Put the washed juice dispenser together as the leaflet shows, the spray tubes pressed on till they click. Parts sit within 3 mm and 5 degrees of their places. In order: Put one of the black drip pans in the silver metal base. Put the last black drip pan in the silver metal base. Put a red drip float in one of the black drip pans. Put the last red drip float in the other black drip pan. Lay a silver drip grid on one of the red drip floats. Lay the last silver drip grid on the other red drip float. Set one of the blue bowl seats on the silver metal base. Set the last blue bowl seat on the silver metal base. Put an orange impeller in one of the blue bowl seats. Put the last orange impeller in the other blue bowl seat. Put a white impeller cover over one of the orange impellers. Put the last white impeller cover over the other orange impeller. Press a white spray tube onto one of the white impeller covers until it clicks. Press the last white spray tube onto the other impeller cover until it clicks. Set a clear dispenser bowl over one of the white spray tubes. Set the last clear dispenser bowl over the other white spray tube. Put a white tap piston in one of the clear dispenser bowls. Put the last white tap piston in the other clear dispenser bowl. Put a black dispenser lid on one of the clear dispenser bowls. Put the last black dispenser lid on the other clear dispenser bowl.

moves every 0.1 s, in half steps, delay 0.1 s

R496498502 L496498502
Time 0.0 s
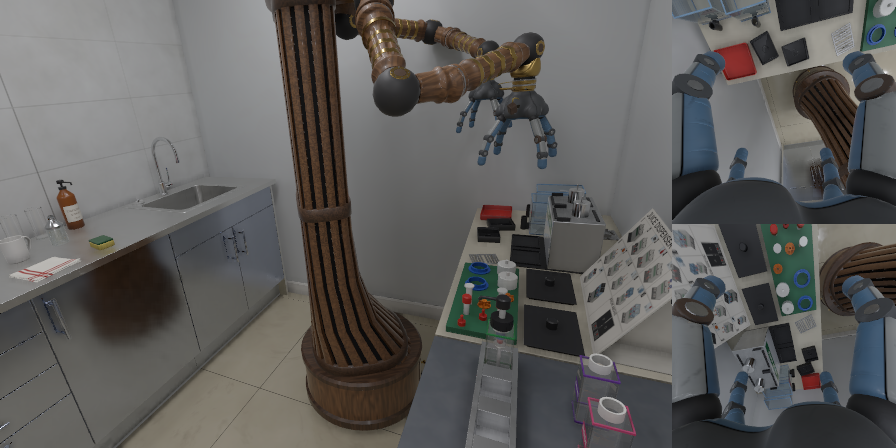C521 R628560518500600500486500599195t500390679i609500679m500609679r391500679e533507477 L650555643500600500513500401195t500610679i610500679m500390679r390500679e616453737

B502497496
B505490485
B510480471
B515471458
B518463447
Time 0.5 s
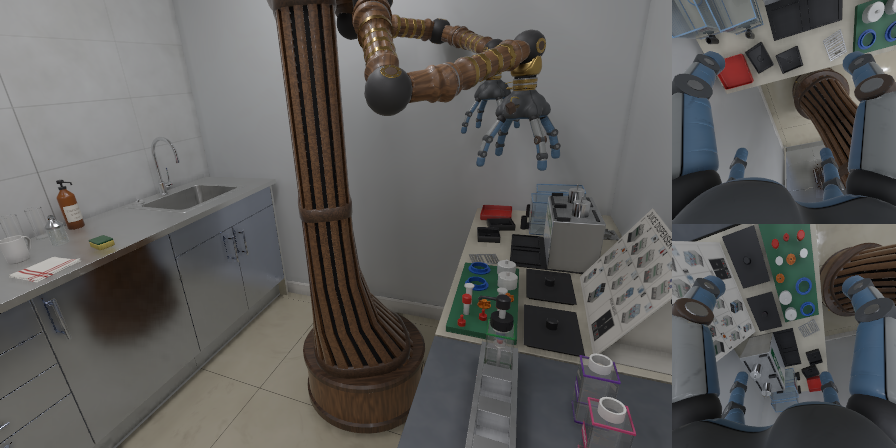C521 R623560503500600499495501600195t500390679i609500679m500609679r391500679e526507468 L656555625500600499505499400195t500610679i610500679m500390679r390500679e630454719

B521456438
B523452432
B523451430
B521453431
B520456435
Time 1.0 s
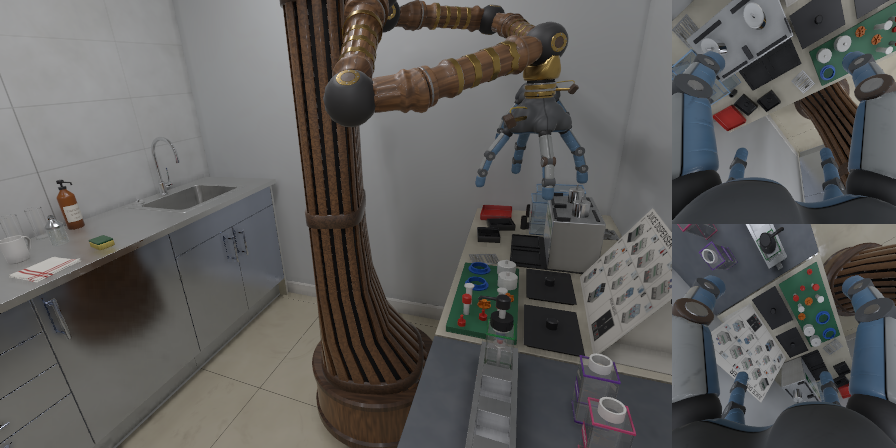C521 R605561453500600500518500598195t500390679i609500679m500609679r391500679e505507447 L665555565499600500482500402195t500610679i610500679m500390679r390500679e659453672

B519460442
B516467452
B512476464
B508485477
hold
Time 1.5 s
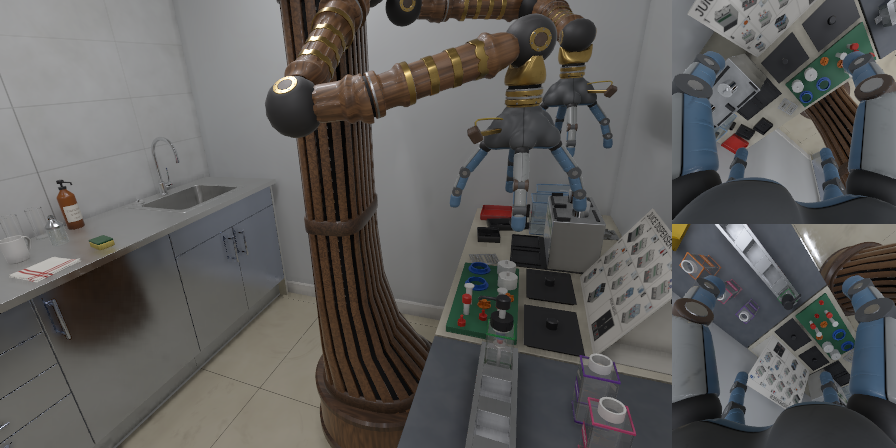C521 R580561419500600501537499593195t500390679i609500679m500609679r391500679e478507430 L660555517500600501463501407195t500610679i610500679m500390679r390500679e677453617

hold
hold
hold
hold
hold
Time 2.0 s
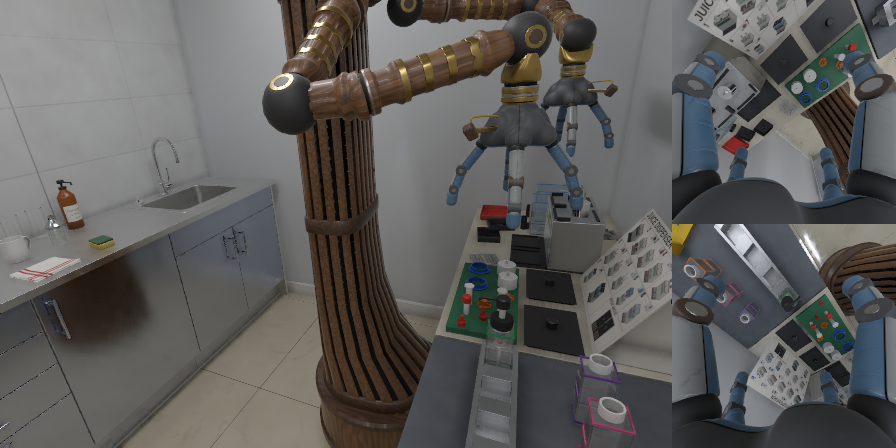C521 R580560421500600500537500593195t500390679i609500679m500609679r391500679e478507431 L660555519500600500463500407195t500610679i610500679m500390679r390500679e677453616

hold
R499498502
hold
hold
R482498508 L497496521500504500500t500497500i496500500m500504500r504500500
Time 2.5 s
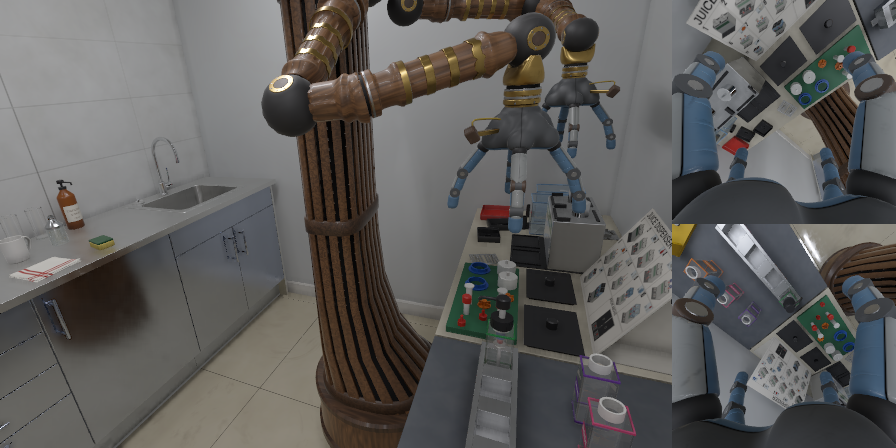C521 R580561420500600500537500593195t500390679i609500679m500609679r391500679e478507430 L660555517500600500463500407195t500610679i610500679m500390679r390500679e677453616

R462500505 L493492535500508500500t500491500i491500500m500509500r509500500
R433498507 L489486561500512500500t500488500i488500500m500512500r512500500
R411498510 L487484585500518500500t500490500i489500500m500511500r511500500
R397498513 L485482600500520500500t500493500i489500500m500511500r511500500
R393500515 L486480606500520500500t500495500i489500500m500511500r511500500
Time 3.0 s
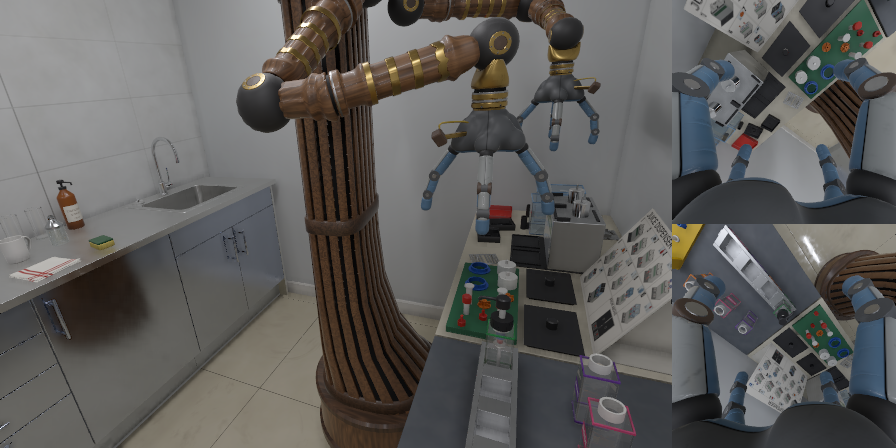C521 R561561421500600500537500593195t500390679i609500679m500609679r391500679e459504441 L658552536501600500451500413171t500596679i595500679m500406679r406500679e677448633

R396500515 L486482606499522502500t500495500i489500500m500511500r511500500
R398500511 L488482602502522501500t500494500i489500500m500511500r511500500
R397502509 L489482601502522501500t500492500i489500500m500511500r511500500
R397504509 L489482601502520501500t500492500i488500500m500511500r512500500
R398502511e441488595 L486484601502520501500t500491500i488500500m500512500r512500500
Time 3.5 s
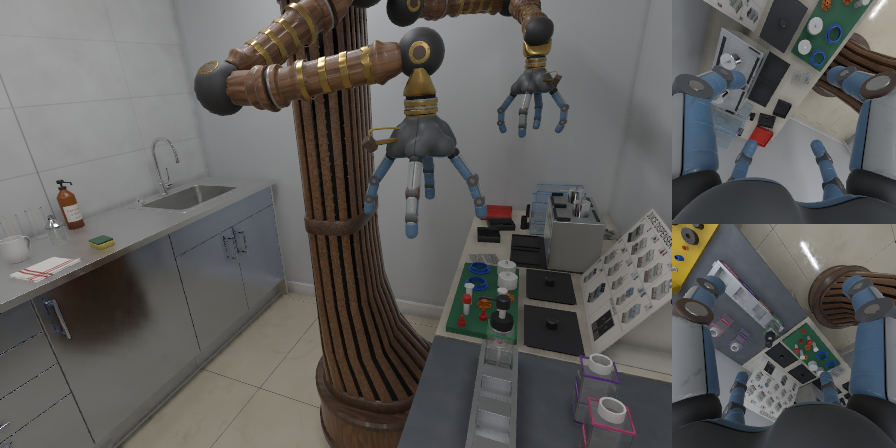C521 R532562424500600500536500593195t500390679i609500679m500609679r391500679e434495463 L655547564501600499433500425143t500585679i578500679m500422679r423500679e671438661

R397500513e463524617 L486484598502520501500t500491500i488500500m500512500r512500500e460470590
R400502515e482548629 L487482600502520501500t500491500i488500500m500512500r512500500
R401502513e499554627 L487482600502520501500t500491500i488500500m500512500r512500500
R401504511e503538616 L489482601502520501500t500491500i488500500m500512500r512500500
R399506510e498516601 L487484600502520501500t500489500i488500500m500512500r512500500
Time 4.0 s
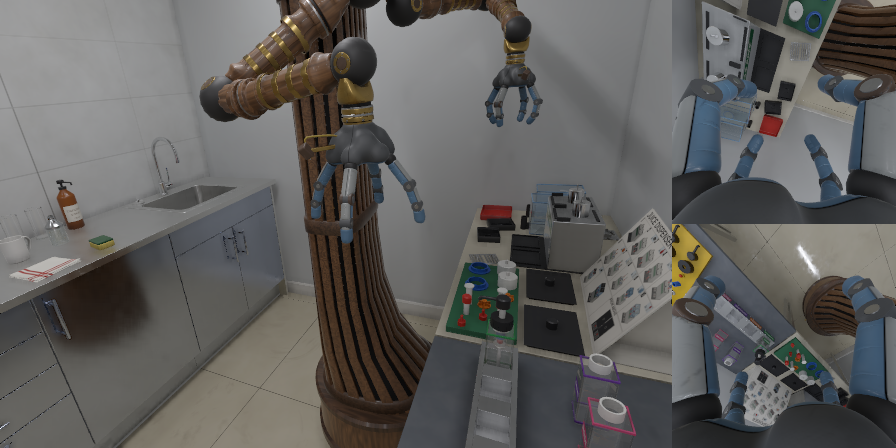C521 R504563427501600500536500593195t500390679i609500679m500609679r391500679e429504499 L651542592501600499420500441112t500571679i560500679m500440679r440500679e657428687

R397506509e501510592 L487488597502520501500t500488500i488500500m500513500r512500500
R393508508e496496581 L487496592502520501500t500488500i487500500m500513500r513500500
R397510509e506504576 L490506568502516501500t500487500i487500500m500513500r513500500
R402512509e511506567 L492516537500510500500t500487500i487500500m500513500r513500500
R427514505e503496546 L497514512t500487500i487500500m500513500r513500500
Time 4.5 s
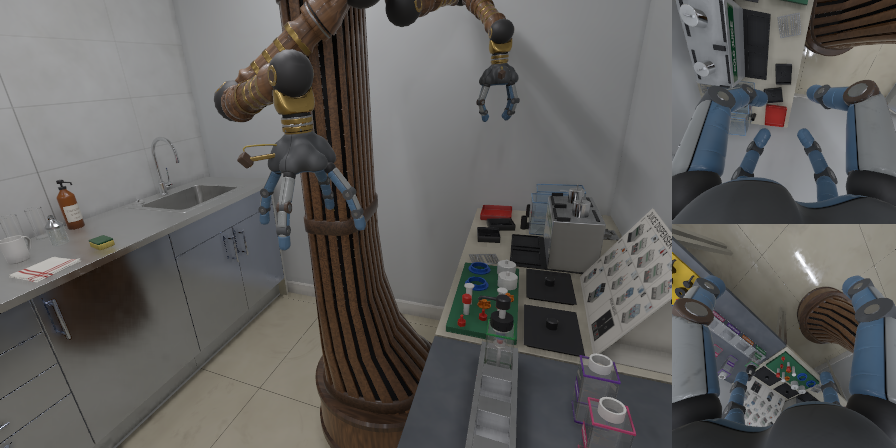C521 R478565430501600500536500593195t500390679i609500679m500609679r391500679e429505519 L648542612500600499411500454078t500554679i543500679m500457679r457500679e642420702

R457516502 Lt500487500i487500500m500513500r513500500
R479512499 L501502498502500501500t500487499i494500499m500506499r506500499
L501500498t500487499i494500499m500506499r506500499
Lt500493500i497500499m500503499r503500499
Lt500494497i485500494m500515494r515500494
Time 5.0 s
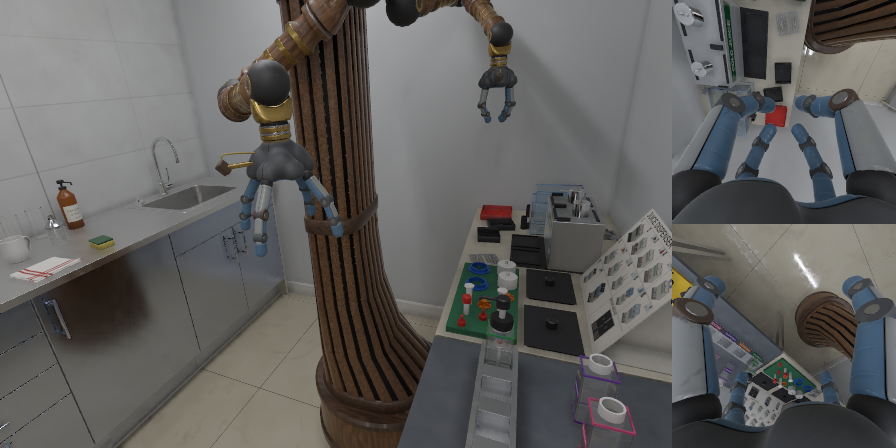C521 R469567430500600500537500593195t500390679i609500679m500609679r391500679e429504526 L649543613500600500411500455044t500534678i530500679m500470679r470500679e641421703

Lt500498500i499500500m500501500r501500500
Lt500497499i497500499m500503499r503500499
L497498498t500489496i489500494m500512494r512500494
R497500498 Lt500499501i504500502m500496502r496500502
Lt500499500i498500500m500502500r502500500
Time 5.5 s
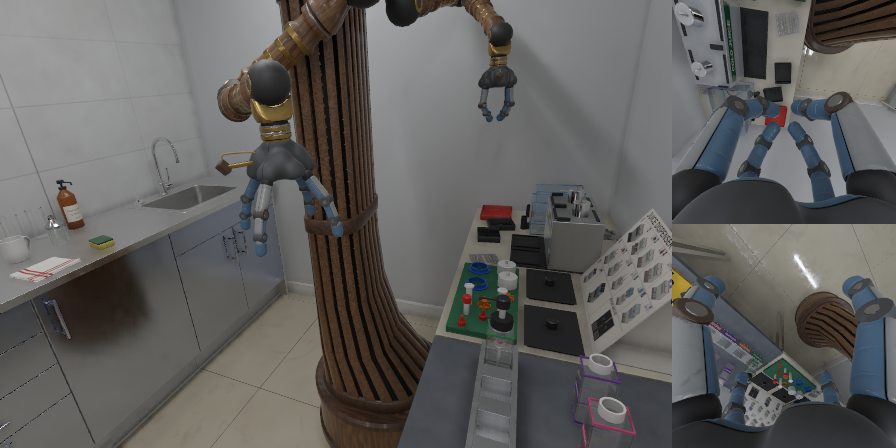C521 R469567431500600500537500593195t500390679i609500679m500609679r391500679e429504526 L648543613500600500411500455023t500525676i519500674m500482674r482500674e641421703

Lt500494497i491500496m500508496r508500496
Lt500501501i506500502m500494502r494500502
hold
Lt500506504i512500505
R499506502 L498504499
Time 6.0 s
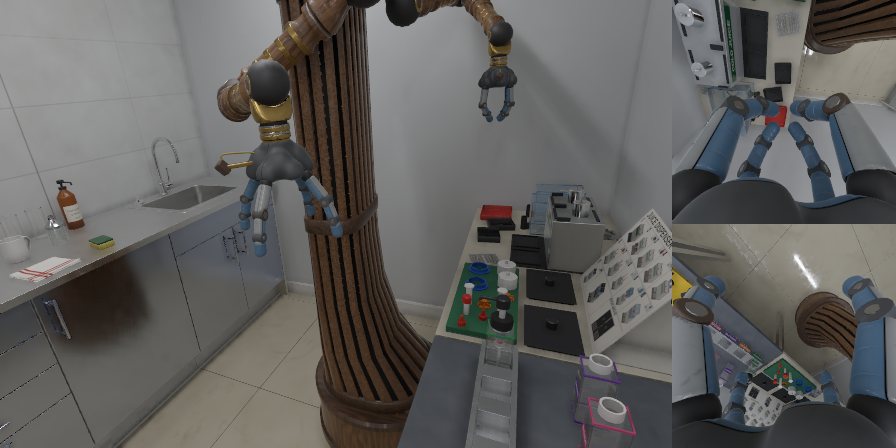C521 R469567430500600500537500593195t500390679i609500679m500609679r391500679e429504526 L648543613500600500411500455034t500527678i526500678m500474678r474500678e641421703

R499512502e502514501 L498512499e499514502
R498518499e500524500 L498518499e497520501
R498524499e499528497 L498524499e497524501
R498532499e498530499 L497530501e499530502
R498540499e500538500 L497536501e499538502
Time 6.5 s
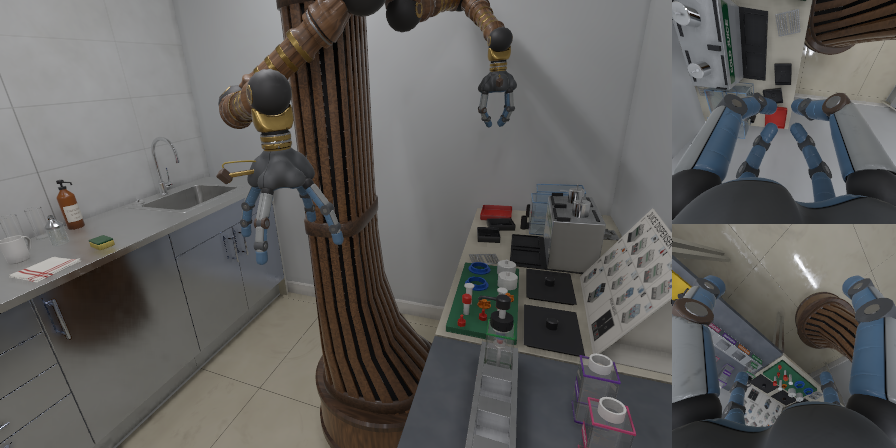C521 R469574430500600500537500593195t500390679i609500679m500609679r391500679e429510526 L648549613500600500411500455036t500528679i528500678m500472678r472500678e641428703

R498544499e502542501 L498542499e500544500
R499548502e502542501 L500548500e503548499
R499548502e502542501 L500548500e503546499
R498544499e500542500 L498544499e500544500
R498544499e500542500 L498542499e500544500
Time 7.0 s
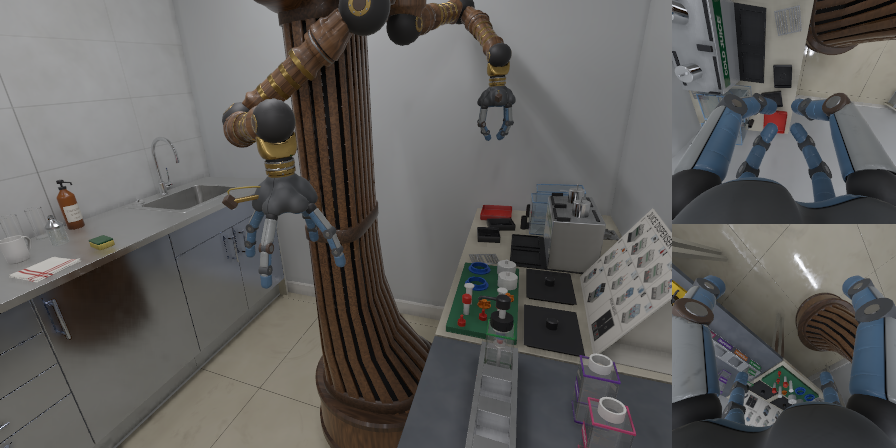C521 R469585431500600500537500593195t500390679i609500679m500609679r391500679e429520526 L648561613500600500411500455036t500528679i528500678m500472678r472500678e641438703

R497542501e500542500 L498540499e500542500
R497544501e500542500 L498542499e500542500
R498544499e500544500 L497542501e500542500
R498542499e501544498 L499542502e500542500
R498538499e500542500 L500538500e500540500
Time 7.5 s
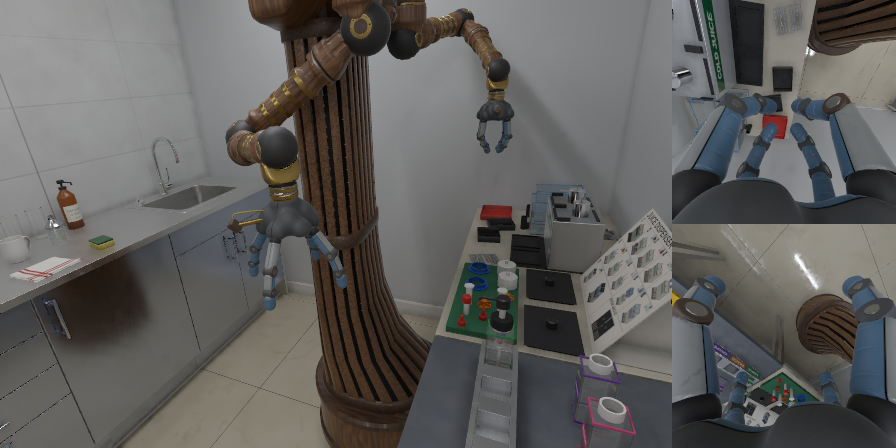C521 R469598430500600500537500593195t500390679i609500679m500609679r391500679e429532526 L648573613500600500411500455036t500528679i528500678m500472678r472500678e642450703

R498540499e500540500 L498540499e500542500
R500540500e500540500 L498540499e500540500
R499542502e500540500 L498540499e500540500
R497540501e500540500 L498538499e500540500
R498538499e500540500 L497538501e499540502
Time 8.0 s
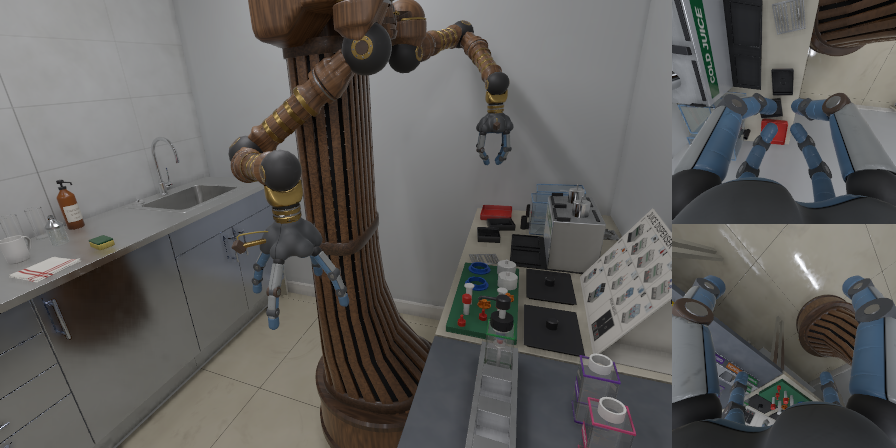C521 R469610430500600500537500593195t500390679i609500679m500609679r391500679e429546526 L648586613500600500411500455036t500528679i528500678m500472678r472500678e642464703

R498538499e500540500 L499538502e499538502
R498542499e500540500 L500540500e500540500
R498542499e500540500 L498540499e500540500
R500538500e500540500 L498538499e500538500
R499540502e500540500 L498540499e500540500
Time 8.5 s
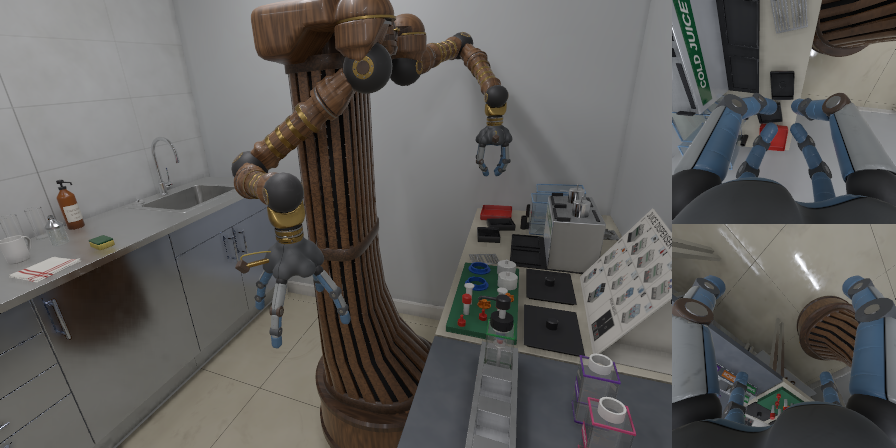C521 R469621430500600500537500593195t500390679i609500679m500609679r391500679e429557526 L648597613500600500411500455036t500528679i528500678m500472678r472500678e641475703

R497540501e500540500 L498538499e500540500
R498540499e500540500 L498538499e500540500
R500538500e500540500 L499538502e499538502
R500540500e500540500 L499540502e499540502
R498540499e500540500 L498538499e500540500
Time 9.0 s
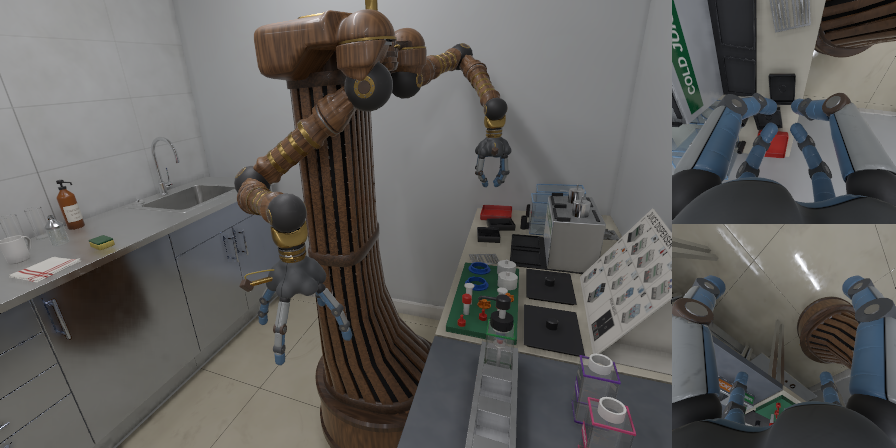C521 R469633430500600500537500593195t500390679i609500679m500609679r391500679e429568526 L648609613500600500411500455036t500528679i528500678m500472678r472500678e641487703

R498540499e500540500 L498538499e500540500
R498538499e500538500 L498538499e500538500
R498538499e500536500 L500536500e500536500
R499536502e500536500 L500534500e500536500
R499536502e500538500 L498536499e500536500
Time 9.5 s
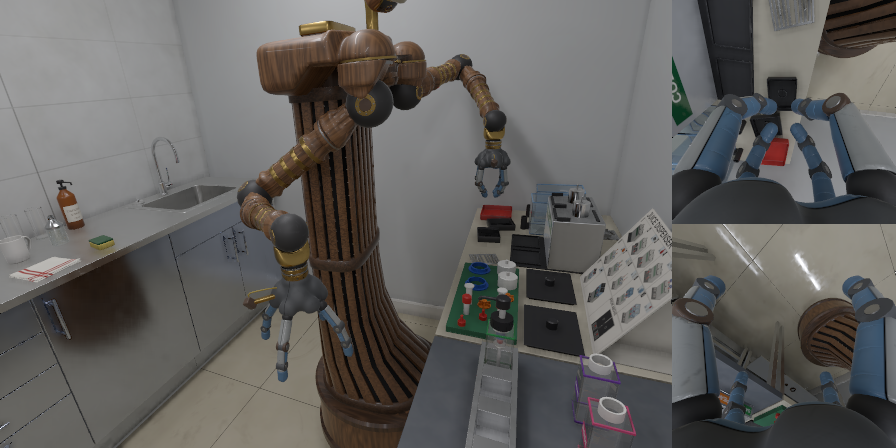C521 R469643430500600500537500593195t500390679i609500679m500609679r391500679e429579526 L648619613500600500411500455036t500528679i528500679m500472678r472500678e641497703

R498538499e500540500 L497538501e500538500
R498540499e498538499 L497538501e499538502
R500540500e498540499 L498538499e500540500
R500538500e500542500 L500536500e500538500
R498532499e498538499 L500532500e497534501
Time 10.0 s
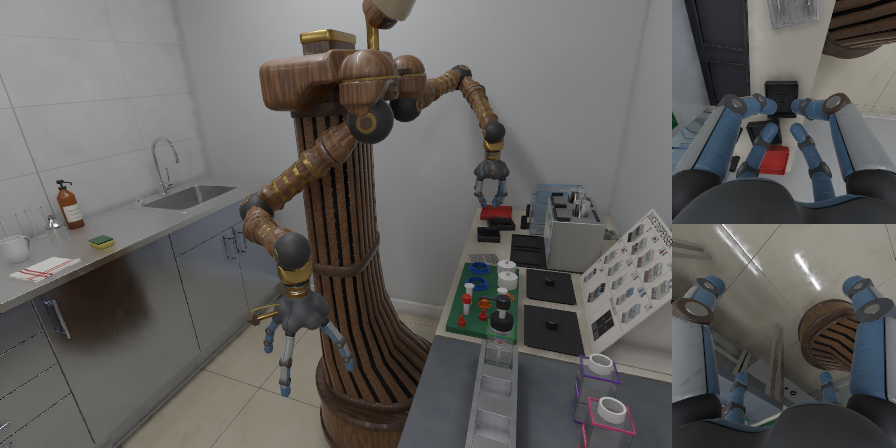C521 R469654430500600500537500593195t500390679i609500679m500609679r391500679e429590526 L648630613500600500411500455036t500528679i528500679m500472678r472500678e641508703

R498526499e498532499 L498526499e497528501
R500520500e498524499 L498518499e498520499
R500512500e500512500 L498510499
L497506501
L499502502
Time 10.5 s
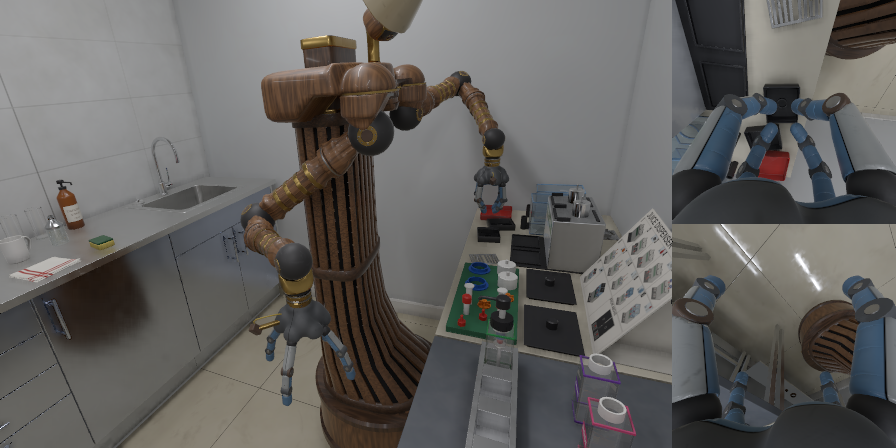C521 R469659430500600500537500593195t500390679i609500679m500609679r391500679e429596526 L648634613500600500411500455036t500528679i528500679m500472678r472500678e641513703

hold
hold
L499514497
L499532495
L499558495
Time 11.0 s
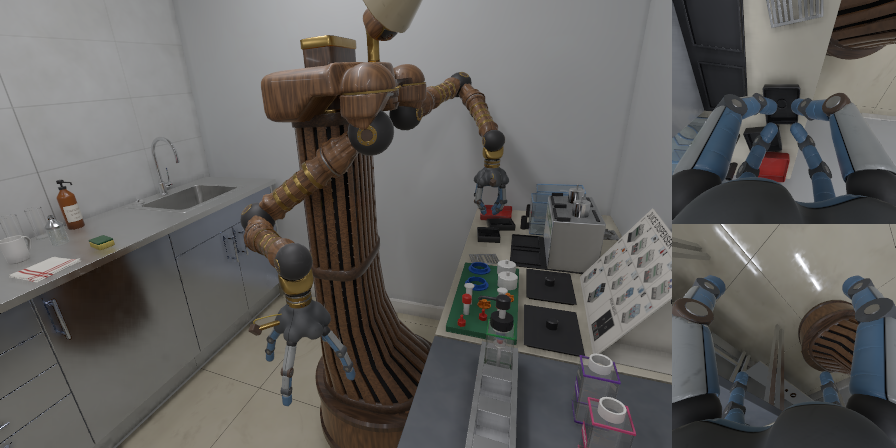C521 R469659430500600500537500593195t500390679i609500679m500609679r391500679e429596526 L648638612500600500411500455036t500528679i528500679m500472678r472500678e642516703

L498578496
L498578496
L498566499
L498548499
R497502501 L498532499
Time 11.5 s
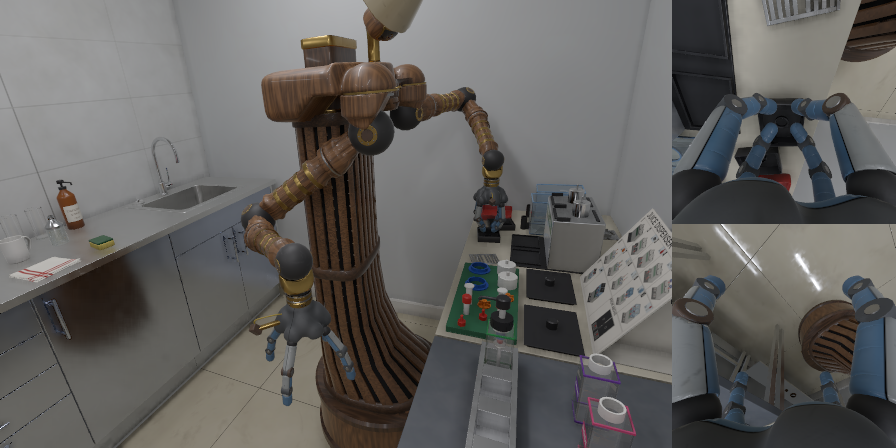C521 R469659430500600500537500593195t500390679i609500679m500609679r391500679e429596526 L648657612500600500411500455036t500528679i528500679m500472678r472500678e647532700

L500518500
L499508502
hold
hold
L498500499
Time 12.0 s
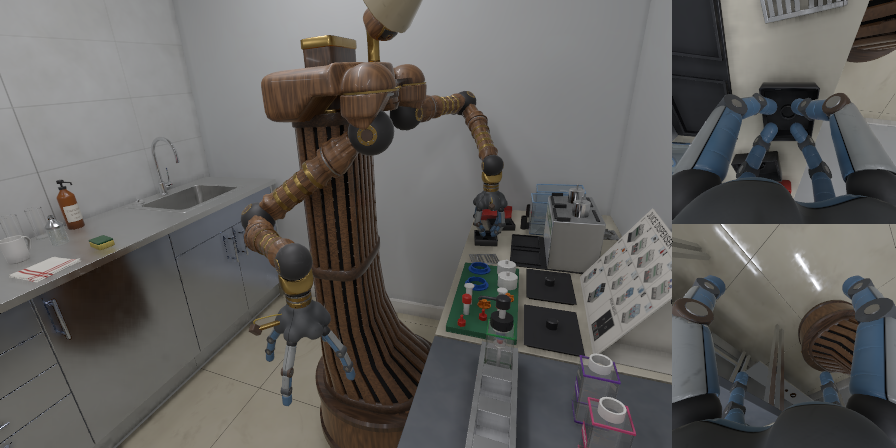C521 R469659430500600500537500593195t500390679i609500679m500609679r391500679e429595526 L648660612500600500411500455036t500528679i528500679m500472678r472500678e647535700

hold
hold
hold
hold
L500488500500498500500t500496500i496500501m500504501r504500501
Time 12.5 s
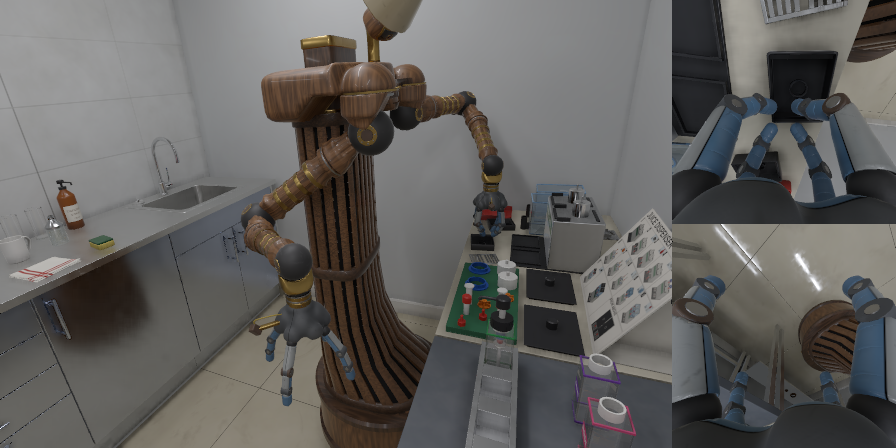C521 R469659430500600500537500593195t500390679i609500679m500609679r391500679e429595526 L648660612500600500411500455036t500528679i528500679m500472678r472500678e647535700

L500480500500496500500t500493497i491500496m500509496r509500496
L497484501500490500500t500498500i498500500m500501500r501500500
L497490501500482500500t500497499i495500498m500505498r505500498
L498490499500474500500t500490495i486500493m500514493r514500493
L499488497500466500500t500499500i499500500m500501500r501500500
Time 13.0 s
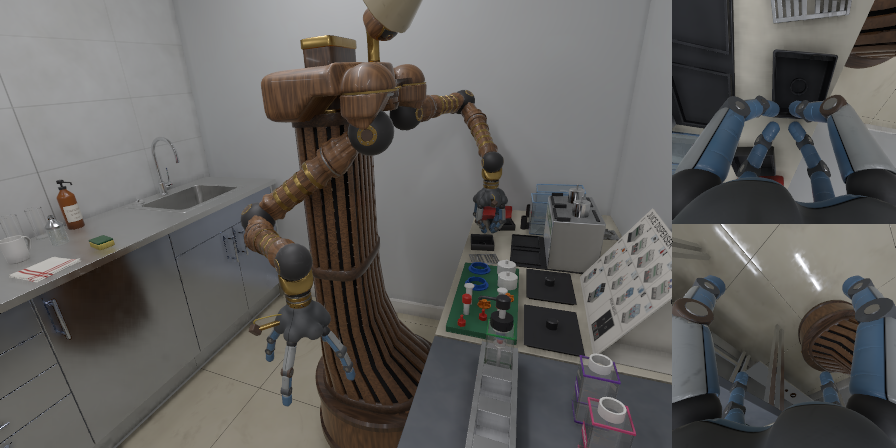C521 R469659430500600500537500593195t500390679i609500679m500609679r391500679e429595526 L648656612500600500416500446026t500523678i522500677m500478677r478500677e645533701

L501488498500464500500t500494497i492500496m500508496r508500496e486520512
L502490497500464500500t500507504i509500505m500491505r491500505e487524511
L501490494500464500500t500505503
L502490492500464500500
L502492492500464500500
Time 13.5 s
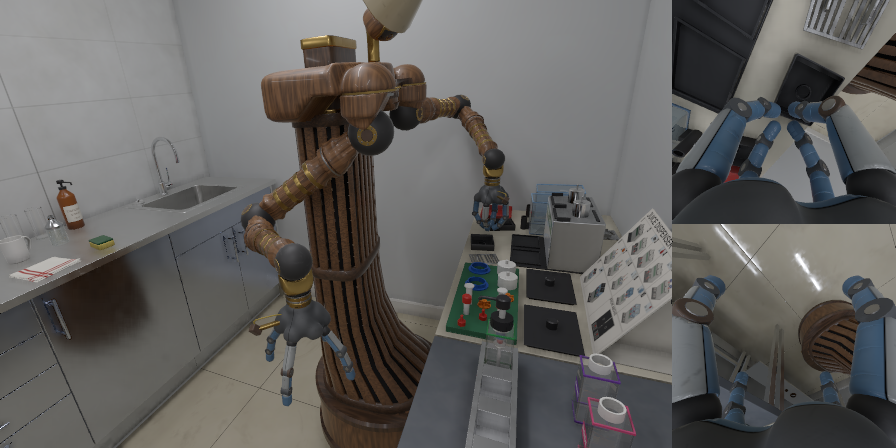C521 R469659431500600500537500593195t500390679i609500679m500609679r391500679e429596526 L649653611500600500440500420025t500523679i521500678m500478678r478500678e642538705

L503494490501466498500
L503496490501468498500
L503498490500470500500
L502498492500472500500
L502498492500474500500
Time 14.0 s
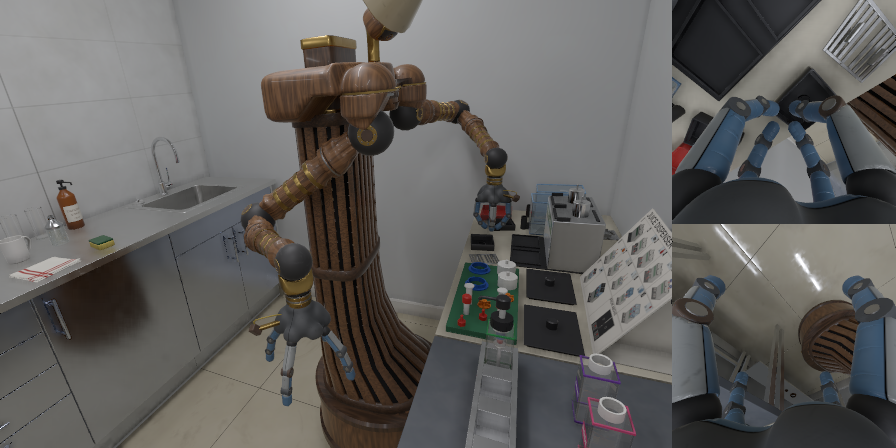C521 R469659430500600500537500593195t500390679i609500679m500609679r391500679e429596526 L650652608500600500469500405028t500524679i523500679m500477678r477500678e641544705

L502500492500472500500
L503502490500468500500
L503504490501464498500e494538499
L503506490501464498500e494538499
L504508493500464500500
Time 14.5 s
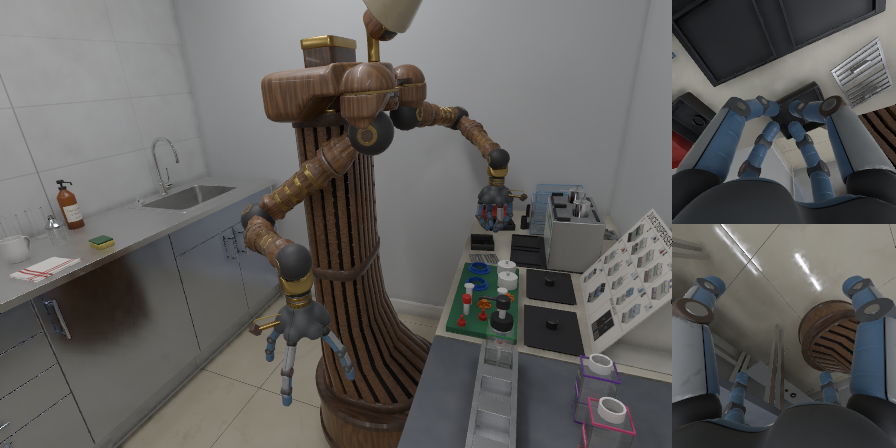C521 R469659430500600500537500593195t500390679i609500679m500609679r391500679e429596526 L651653606500600500500500400028t500524679i523500679m500477678r477500678e640551704

L501508494500464500500
L500510496500464500500
L499510497500466500500
L501510498501468498500
L501510498501472498500
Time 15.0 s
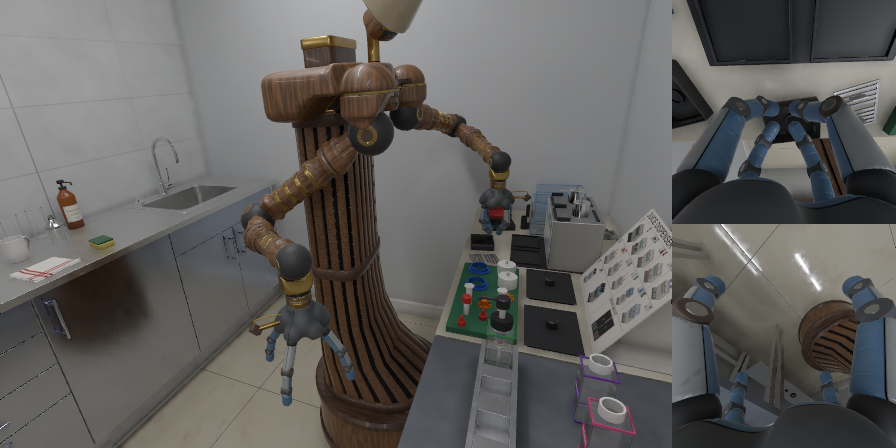C521 R469659430500600500537500593195t500390679i609500679m500609679r391500679e429596526 L652656604500600500537500407028t500524679i523500679m500477678r477500678e638561704

L498512499500482500500
L498516499500492500500
L500514500500496500500
L499510502
L497504501
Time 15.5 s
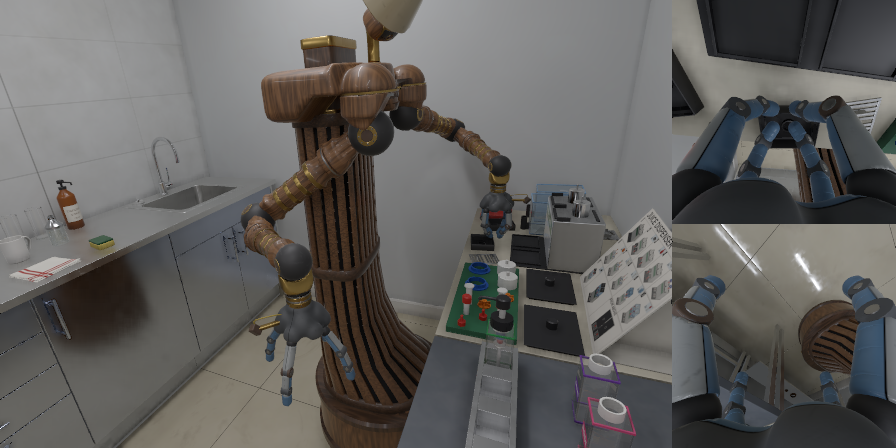C521 R469659430500600500537500593195t500390679i609500679m500609679r391500679e429596526 L652659604500600500545500411028t500524679i523500679m500477678r477500678e636565704

hold
hold
hold
L493504491
L489512487
L492524490e495528492
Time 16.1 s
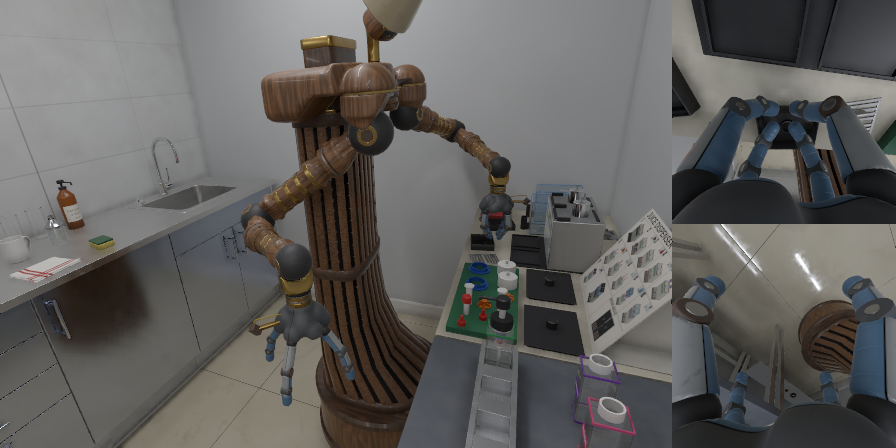C521 R469659430500600500537500593195t500390679i609500679m500609679r391500679e429596526 L651661603500600500545500411028t500524679i523500679m500477678r477500678e637566703

L498532496t500496499i498500500m500502500r502500500e491528495
L498528499t500494499i496500500m500504500r504500500e495518497
L498518499t500495500i495500500e498508499
Lt500496500i495500500m500504500r504500500e499502502
Lt500496500i495500500m500504500r504500500
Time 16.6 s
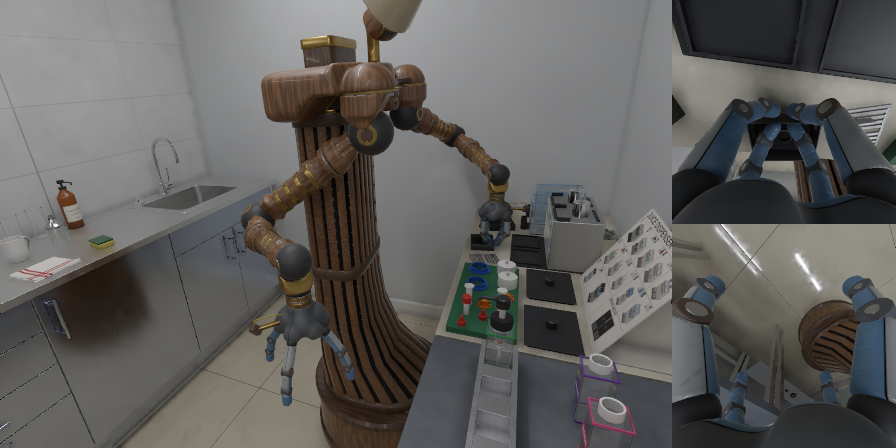C521 R469659430500600500537500593195t500390679i609500679m500609679r391500679e429596526 L650667602500600500545500411018t500518679i519500679m500480679r480500679e636571702

Lt500495500i495500500m500504500r504500500
L499500502t500496500i495500500m500505500r505500500
Lt500496500i495500500m500505500r505500500
Lt500499500i495500500m500505500r505500500
Lt500496497i493500496m500507496r506500496
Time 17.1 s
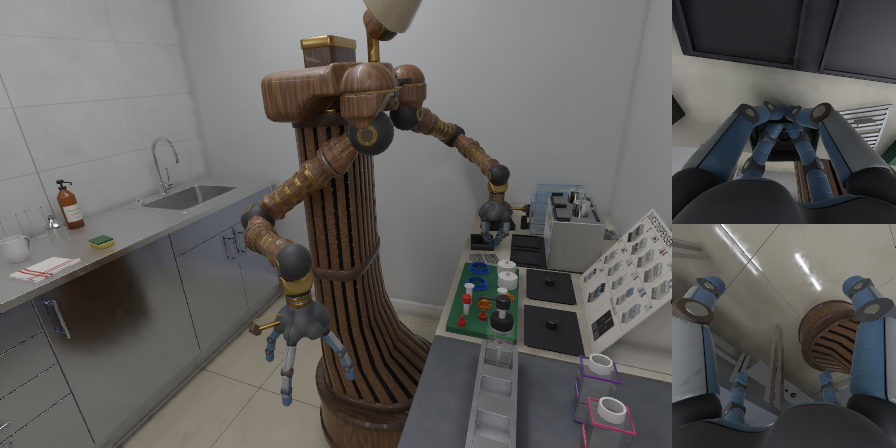C521 R469659430500600500537500593195t500390679i609500679m500609679r391500679e429596526 L650667602500600500545500411009t500514679i514500680m500485679r485500679e636571702

Lt500485491i479500486m501521486r521500486
Lt500476484i467499474m501533475r533501475
Lt500474482i464499471m501535472r535501473
L500496500t500476483
L498488499r533502474
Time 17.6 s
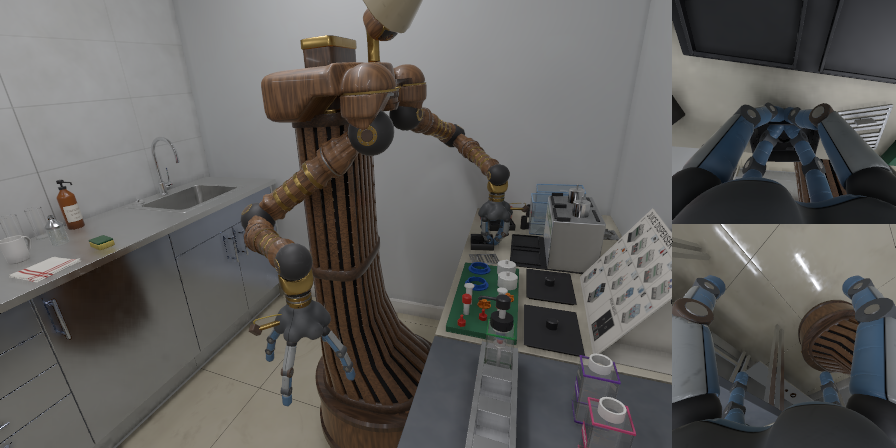C521 R469659430500600500537500593195t500390679i609500679m500609679r391500679e429596526 L651667602500600500545500411002t500510677i510500677m499488677r489499677e636571702

L498482499498502499500
L500484500498508499500r533503474
L498488499500518500500
L500488496502526501500
L501488494502532501500
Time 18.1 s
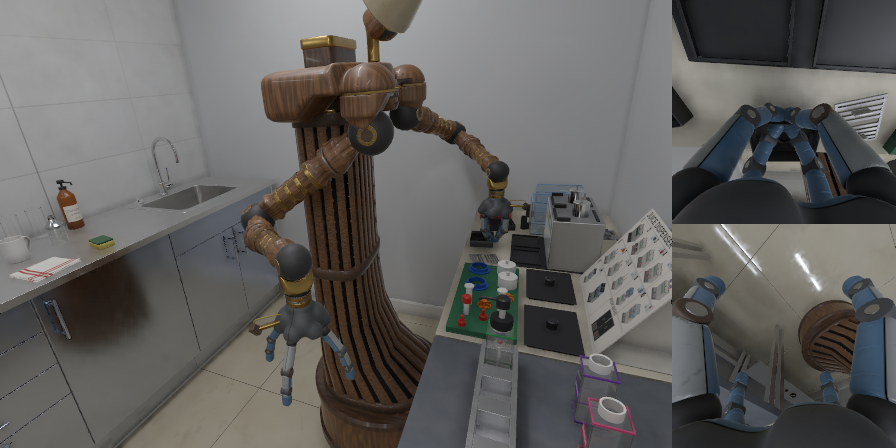C521 R469659431500600500537500593195t500390679i609500679m500609679r391500679e429596526 L650663602500600500534500406002t500510677i510501677m499489677r489499677e638566702

L502488492500536500500
L501488491500536500500i466499472m502534473
L502490489500534500500
L502492489500534500500
L502492489500536500500
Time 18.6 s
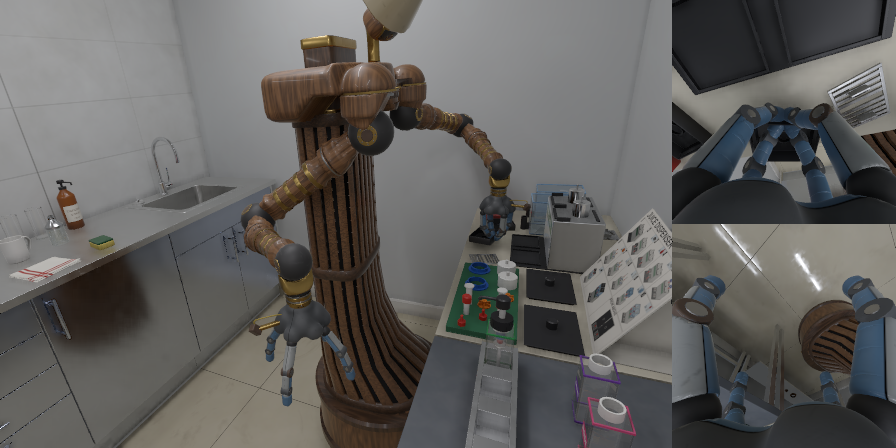C521 R469659430500600500537500593195t500390679i609500679m500609679r391500679e429596526 L651661600500600500503500400002t500510677i510501677m499489677r489499677e644559699

L502492489500536500500i466498472r533504474
L502494489499534502500
L502494489499534502500e516482484
L503494488500534500500e518484481
L503494488500534500500
